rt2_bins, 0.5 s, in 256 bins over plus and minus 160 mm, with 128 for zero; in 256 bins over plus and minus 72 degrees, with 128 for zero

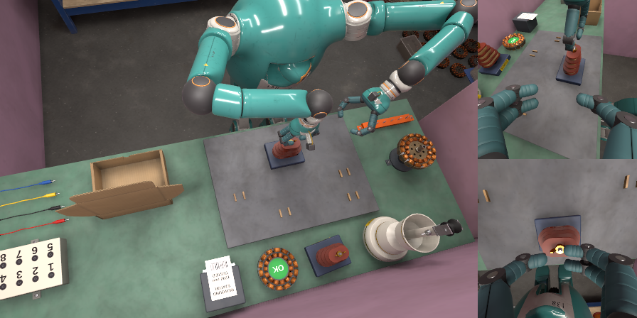R 413 -63 160, 0 0 -100, -3 -100 0, 22, tips 0 -23 129, 12 16 131, -12 16 131. L 404 110 190, 27 -71 -65, -96 -26 -10, 53, tips 0 36 134, 12 -35 135, -12 -35 135. Base. Camera 742 -404 1062, -31 15 -94, 23 97 8

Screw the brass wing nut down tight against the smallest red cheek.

0 128 128 127 128 128 199 230 128 130 127 128 126 127 128 126 127 128 128 128 128 128 128 146 128 128 128 128 128 128 128 128 128 128 128 128
